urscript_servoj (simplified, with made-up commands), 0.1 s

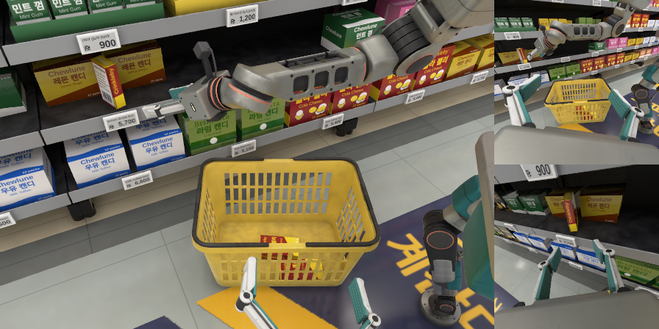R joints 73 11 -49 83 124 75 52, 847 -169 463, 87 -23 -43, -24 -97 2, 74. L joints 19 19 0 104 133 -78 79, 452 146 457, 32 -94 -7, -92 -29 -28, 144. Torso joints 14. Camera 426 453 929, 25 -70 -67, -94 -34 0
right: servoj([1.2817, 0.2000, -0.8525, 1.4466, 2.1716, 1.3108, 0.9078])
right: rq_move(124)
left: servoj([0.3232, 0.3401, -0.0005, 1.8144, 2.3157, -1.3642, 1.3825])
left: rq_move(0)
set_torso([0.014])

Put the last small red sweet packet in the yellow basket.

right: servoj([1.3964, 0.1076, -0.8299, 1.2109, 2.1066, 1.2318, 1.0417])
left: servoj([0.3231, 0.3402, -0.0010, 1.8122, 2.3166, -1.3654, 1.3818])
